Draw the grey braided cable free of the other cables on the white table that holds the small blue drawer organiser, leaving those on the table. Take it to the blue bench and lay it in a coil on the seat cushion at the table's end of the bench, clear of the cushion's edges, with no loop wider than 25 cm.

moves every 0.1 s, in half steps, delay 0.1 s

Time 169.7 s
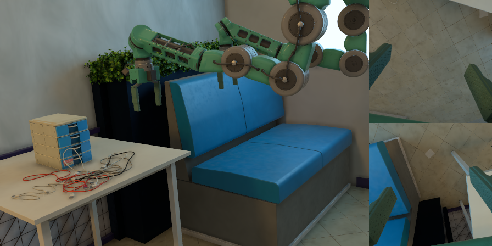C513 R545560689500600500437500423104e626529653 L461563611500600500563500578104e542524569

hold
B501503500
B504510500
B508520500
B513530500
B517539500
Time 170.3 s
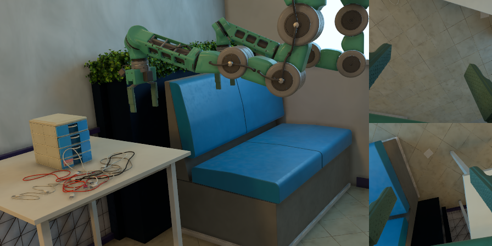C513 R538560685500600500437500423104e619529649 L454563607500600500563500578104e535524565

B520548500
B522554500
B525559500
B526562500
B527564500
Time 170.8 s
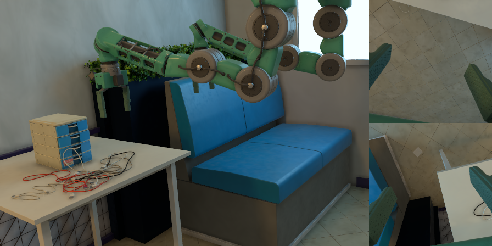C513 R510560671500600500437500423104e591529635 L426563592500600500563500578104e508524551

B527564500
B526562500
B524558500
B522553500
B520547500
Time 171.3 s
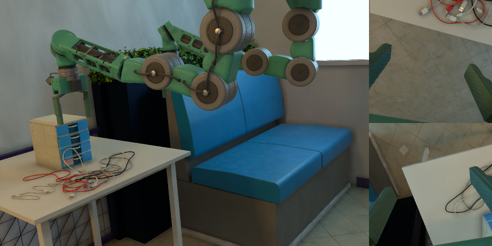C513 R479560654500600500437500423104e561529619 L395563576500600500563500578104e477524534

B517540500
B513531500
B508521500
B503510500
hold
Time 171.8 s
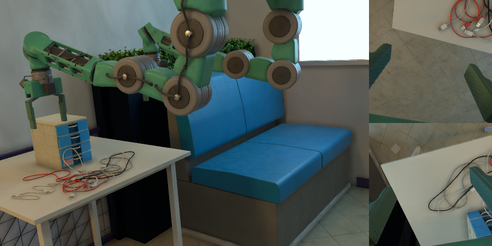C513 R465560646500600500437500423104e547529611 L381563568500600500563500578104e463524527

hold
hold
hold
hold
hold
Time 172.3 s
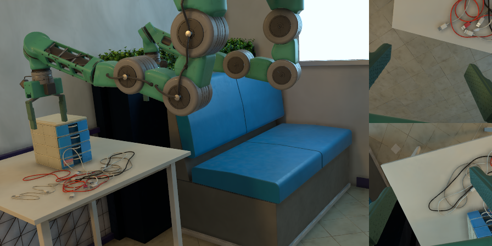C513 R466560647500600500437500423104e547529611 L382563569500600500563500578104e464524527

hold
R500504500 L500504500
R500518500e500518500 L500518500e500518500
R500534500e500534500 L500536500e500534500
R500550500e500548500 L502550500e500546500
R500552500e500550500 L500552500e500550500
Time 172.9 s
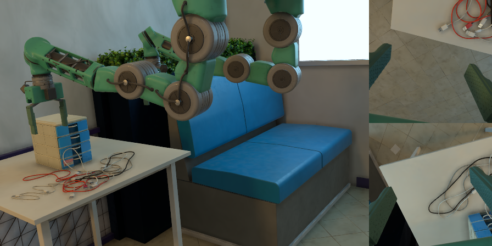C513 R466568647500600500437500423104e547535611 L382571569500600500563500578104e464530527

R500552500e502550500 L500550500e500550500
R500544500e500546500 L500546500e500546500
R500544500e500546500 L500544500e500546500
R500544500e500546500 L500546500e500546500
R500538500e500540500 L500538500e500542500
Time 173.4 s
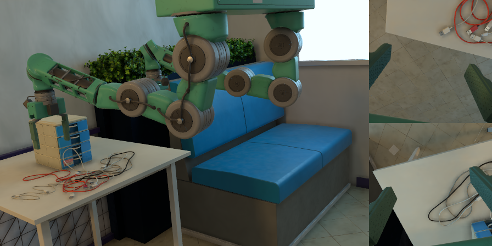C513 R466580647500600500437500423104e547548611 L382583569500600500563500578104e464542527

R500522500e498526500 L500522500e498528502
hold
hold
hold
hold
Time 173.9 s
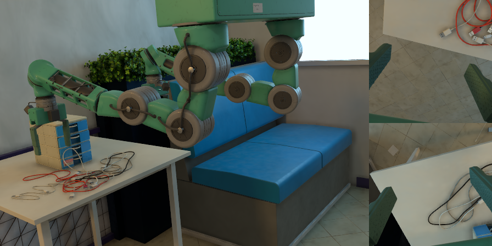C513 R466582647500600500437500423104e547551611 L382585569500600500563500578104e463546527

hold
R494512502500484500460 L509514526500510500500
R486526504500466500460 L519528554500520500500
R480538506500452500460 L530544579500528500500
R478542508500444500500 L534548591500532500500
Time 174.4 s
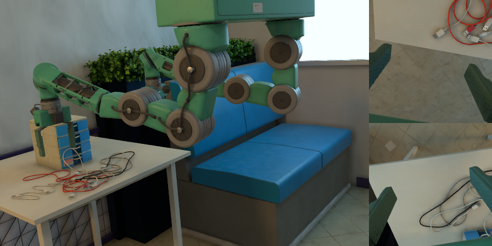C513 R463588648500600500458500409104e546553612 L386591580500600500574500567104e464548531

R474546505500438500500 L536552599500536500500
R474548505500436502460 L536552601500536500500e507510542
R474546505500438502460 L536552599502536500500e505506542
R476546508502438502460e486504504 L536552597502536500500
R474546505500438500460e488498504 L536552599502536500500
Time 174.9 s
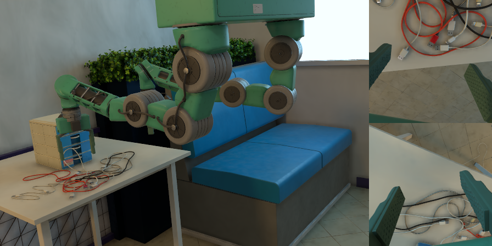C513 R457599649500600500508500400068e542555613 L395603603500600500590500543104e465551542

R474544505500438500460 L536550599502536500500
R474540507500438502460 L530542585502530500500
R472534505500438502466 L525534567500524502500
R468526503500438502500 L513520538500514502500
R466520503500438500500 L504508514
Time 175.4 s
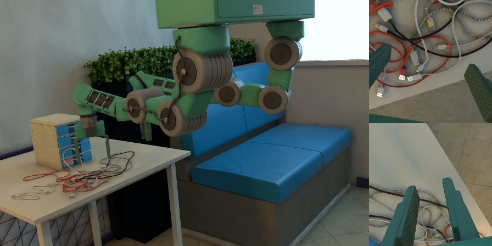C513 R449609650500600500564500423019e537555614 L402613623500600499598500520104e465550552

R464516503502438502500 L498500500502500500500
R466516501502440502500
R468516501500438500500
R468516503500438500500
R464516505500438502500
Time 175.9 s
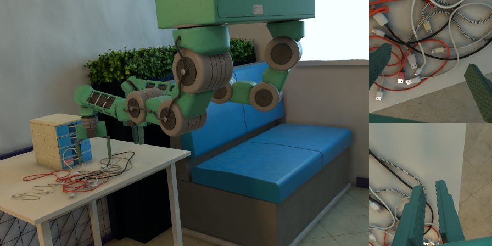C513 R441612651500600500593500464016e529551617 L402613622500600500598500520104e465550552

R466516503500440502500
R472514503500448500500
R478510502502458500500
R486506502500476502500
Re498498502 Le500508500
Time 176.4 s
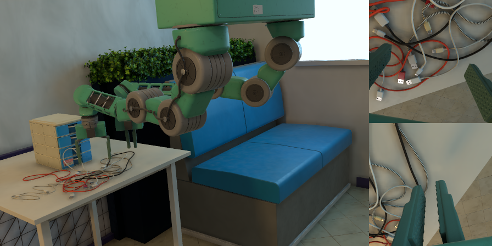C513 R434616652500600500600500505016e523547618 L402613622500600500598500520104e465550552

R502500502500500500500
hold
hold
hold
R498514498e500514500 L498520498e500498500
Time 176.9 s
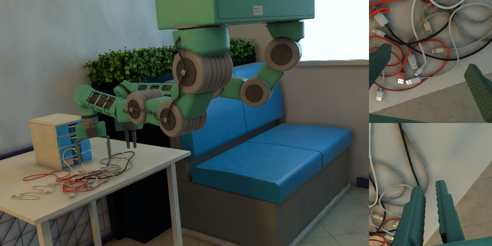C513 R435616652500600500600500504016e523547618 L402613622500600500598500520104e465551552

R496526496 L496540494
R496538494 L494558490
R494540494 L492560492
R494546496 L494552494
R494544496 L496536498
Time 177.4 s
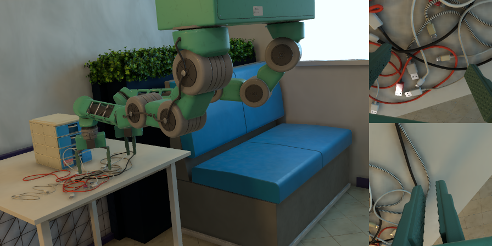C513 R434625651500600500600500504016e521551618 L400626621500600500598500520104e464555552

R496538496 L498524500
R496530496 L500520500
R498516498
L500504500
hold
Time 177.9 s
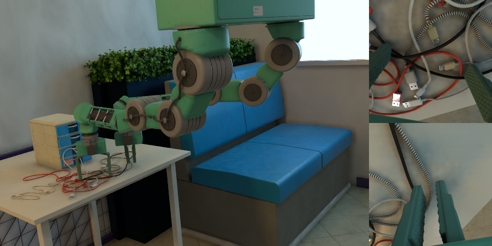C513 R433631650500600500600500504016e521553618 L400630621500600500598500520104e464556552

R500502500
hold
hold
L500502500
L500506500
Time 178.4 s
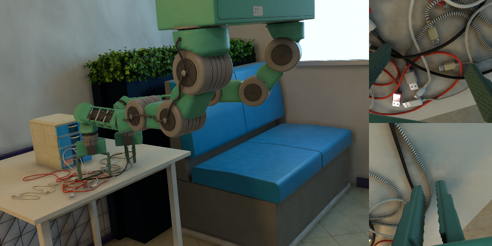C513 R433631650500600500600500504016e521553618 L400630621500600500598500520104e464557552

L500510500
L500510500e498506502
Le498506502
hold
R500498500
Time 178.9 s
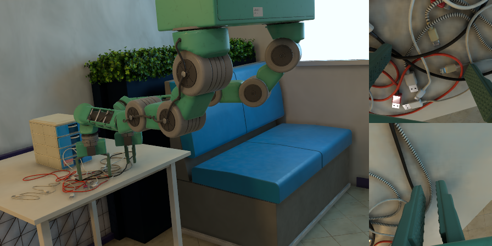C513 R433631650500600500600500504016e521554618 L400630621500600500598500520103e464557552

hold
hold
R500512500500498500500
R502526500
R502530500
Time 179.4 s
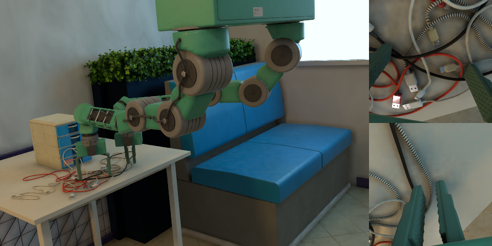C513 R433634650500600500600500505016e520554618 L400630621500600500598500520103e464557552

R500522500
R498512502
Re506524498
R502506500
R502506500500500500484
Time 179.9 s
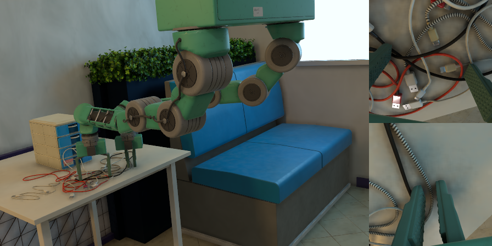C513 R433636650500600500600500505016e520556618 L400630621500600500598500520103e464557552

hold
Re506514498
hold
hold
hold
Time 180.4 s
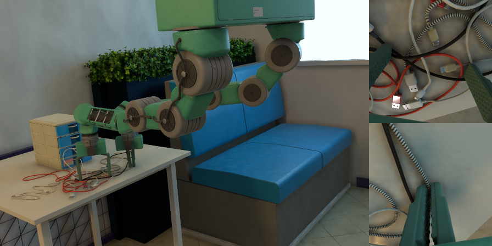C513 R433637650500600500600500505004e520557618 L400630621500600500598500520103e464557552

hold
hold
hold
hold
R506500516
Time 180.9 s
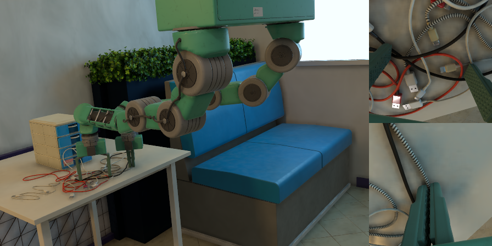C513 R433637650500600500600500505003e520557618 L400630621500600500598500520103e464557552

R509498534
R511494554502502500500
R511492562506504502500
R511494572508506502500
R510498578510508504500
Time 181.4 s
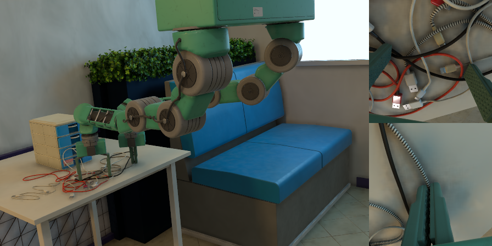C513 R435635665499600503600501502003e521556623 L400630621500600500598500520103e464557552

R510496580512508504500
R510498580514508504500
R512498580514508504500 L502506496498500498497
R512496582514510504500
R518496584516510506500
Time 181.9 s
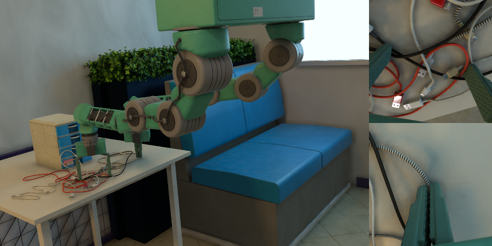C513 R438635684496599514600504495003e522555630 L400630621500600500598500520103e464557552

R522494588518512508500 L502506498
R530496591520512508500
R532494593520512510500
R532494593520512510500
R534494593520514510500
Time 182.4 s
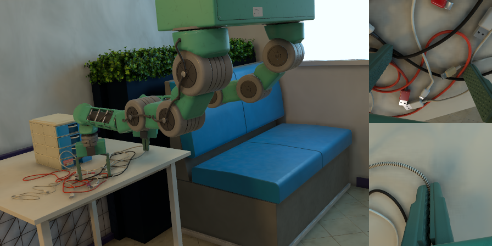C513 R446633710490594532598515485003e528560635 L400631621500600500598500520100e464557552

R534492593522514510500
R536492591520512510500
R540490591520510510500
R544488595520510510500
R546490595520510510500
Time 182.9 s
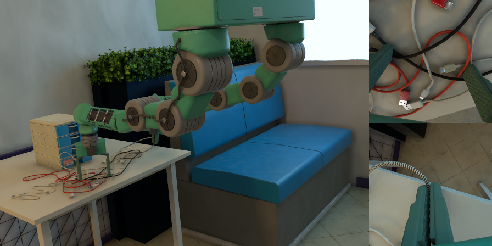C513 R456631734486586549594527479003e534564639 L400631621500600500598500520100e464557552

R546488593520510512500
R546486593520510512500
R550486593518508510500
R554478591516506508500
R558470587512506508500
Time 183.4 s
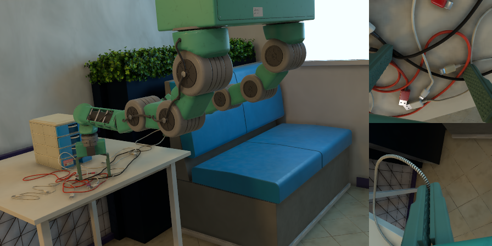C513 R467627756483577561590538477003e540564646 L400631621500600500598500520100e464557552

R562466581510506508500
R564464581510504506500
R566464579508504504500
R566462579508502504500
R568460575508502504500
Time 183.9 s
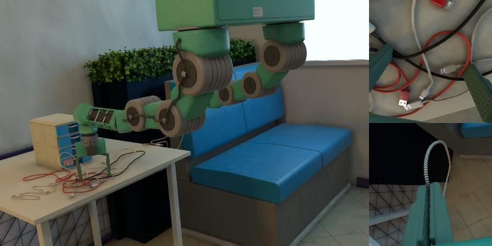C513 R484618777481571568586545477003e546560655 L400631621500600500598500520100e464557552

R571460569508502504500
R563462557506500502500
R551468547506500502500
R529482527504500500500
hold
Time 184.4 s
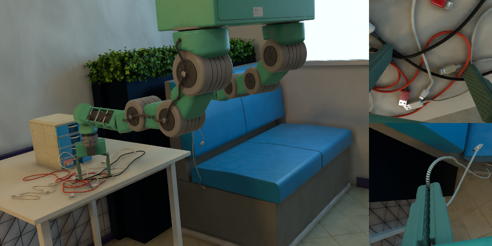C513 R498609791480567572585548479003e552555661 L400631621500600500598500520100e464557552

hold
hold
hold
hold
hold
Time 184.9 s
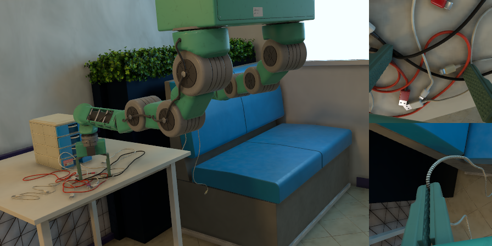C513 R498609791480567572585548479003e552555661 L400631621500600500598500520100e464557552

hold
hold
hold
hold
hold
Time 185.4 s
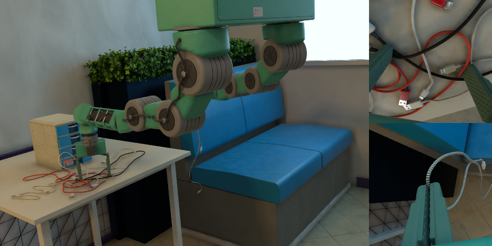C513 R498609791480567572585548479003e552555661 L400631621500600500598500520100e464557552

hold
hold
hold
hold
hold
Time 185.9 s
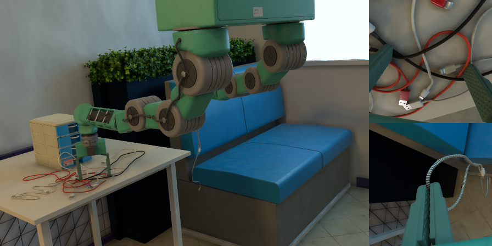C513 R498609791480567572585548479003e552555661 L400631621500600500598500520100e464557552

hold
hold
R504496500
R516472490500496498500
R532444481498490496500
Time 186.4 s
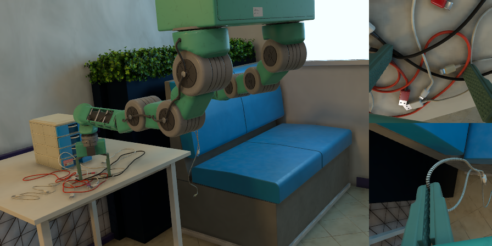C513 R499607790480567572586547480003e553557660 L400631621500600500598500520100e464557552

R547416469496484496500
R553400465496482496500
R559388461496480494500
R559390459494480492500
R559390459494480492500
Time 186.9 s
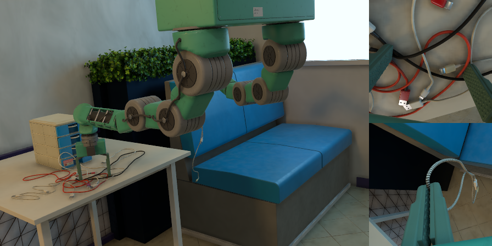C513 R512583781473570566590543492003e562563654 L400631621500600500598500520100e464557552

R559390459494480494500
R557392457496478494500
R553392451500476492500 L502500498
R539398435510474488500 L502472498
R526404419520470486500 L504438496500500500504
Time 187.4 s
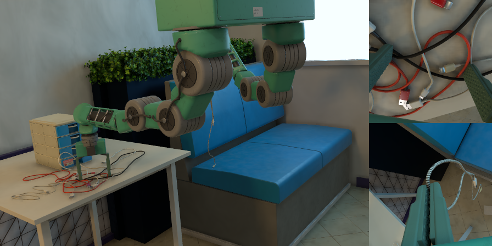C513 R526553766465570561593534514003e569559652 L400627621501600500598500520100e464556552

R512412404528466485500 L508404484502500502500
R504418400532464483500 L519394468504500504500
R502426406532466483500 L533406451504500506500
R504430414530468483500 L541424439504500506500e549524441
R508432426528468479500 L547436429504500506500e553534439
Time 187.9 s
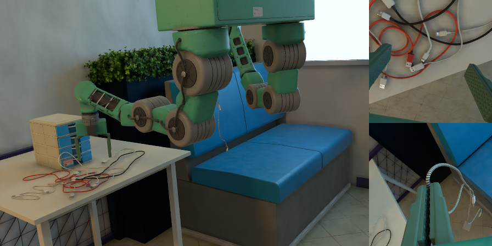C513 R528535745456560567588515545003e572566640 L406605612496600503598503520104e473558542

R515426438531466473500 L552430423506500506500
R521428448533466469500 L556426419506500506500
R523428452535466467500 L556424417506500508500
R523432458533470467500 L552430423504500508500
R521442464527474471500 L543440433504500506500
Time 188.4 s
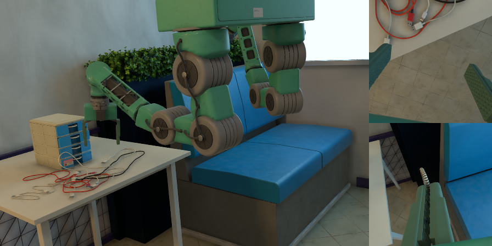C513 R533516731451552570570476567003e575563638 L419587591488599510597510521104e488562524

R514458476520482478500 L531456453
R506480490510490490500 L516480478500500500500
R500494498 L504496494
hold
hold
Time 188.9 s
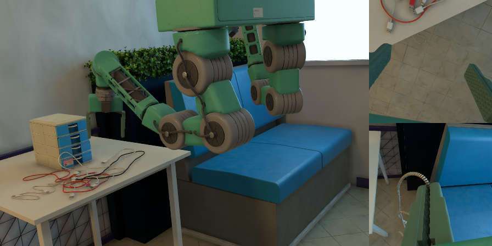C513 R535511728450551570561464570003e575561638 L423581585487598511597511521104e492564520

hold
hold
hold
B500498500
B500493500
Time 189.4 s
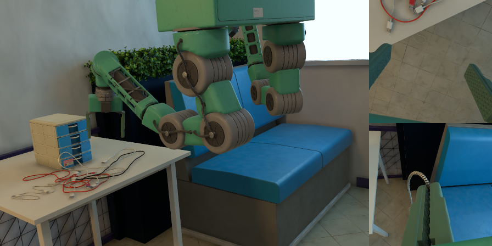C513 R535511728450551570561464570003e576561638 L424581585487599511597511521104e492564521

B500487500
B500480500
B500472500
B500466500
B500459500
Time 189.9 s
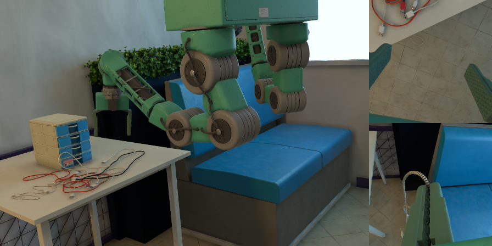C513 R543511738450551570561464570003e583561647 L432581596487599511597511521104e499564530

B499454500
B499448500
B500443500
B500438500
B500435500
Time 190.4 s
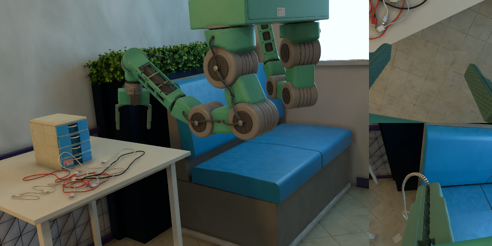C513 R560511758450551570561464570003e601561669 L449581616487599511597511521104e517564551

B500433500
B500430500
R500500500 B500427500
B500426500
B499426500
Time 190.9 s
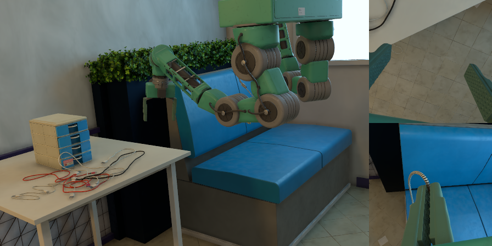C513 R587511790450551570561464570003e625561698 L475581648487599511597511521104e541564580

B499425500
B500426500
B500427500
B500429500
B500432500
